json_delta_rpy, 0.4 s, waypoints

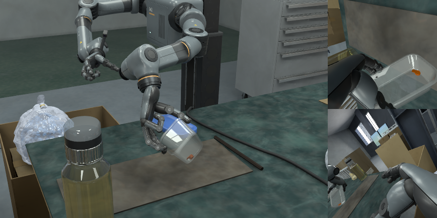R 491 281 160, -25 92 -29, 96 27 1, 96, tips 17 -13 122, 29 106 123, 6 107 125, -13 41 66. L 479 821 145, -48 74 -48, -75 -7 66, 83, tips 17 3 124, 28 -100 125, 6 -93 124, -14 -43 56. Camera 923 1640 623, -41 -82 -40, -89 45 0

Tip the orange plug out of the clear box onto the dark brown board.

{"right": {"position": {"x": -0.4, "y": 0.2, "z": 0.3}, "thumb": {"thumb_x": 0.0, "thumb_y": -0.9, "thumb_z": -0.2}, "index": {"index_x": -0.1, "index_y": -0.2, "index_z": 0.8}, "middle": {"middle_x": 0.0, "middle_y": 0.2, "middle_z": 0.0}, "ring": {"ring_x": -0.2, "ring_y": 0.1, "ring_z": -0.5}}, "left": {"position": {"x": 3.7, "y": 14.7, "z": -25.9}, "rotation": {"roll": 20.9, "pitch": 9.2, "yaw": -8.1}, "grip": 0.71, "thumb": {"thumb_x": 0.0, "thumb_y": -27.0, "thumb_z": 1.0}, "index": {"index_x": -1.0, "index_y": 11.1, "index_z": 2.1}, "middle": {"middle_x": 0.0, "middle_y": 13.9, "middle_z": -1.0}, "ring": {"ring_x": 0.1, "ring_y": 0.0, "ring_z": -0.1}}}
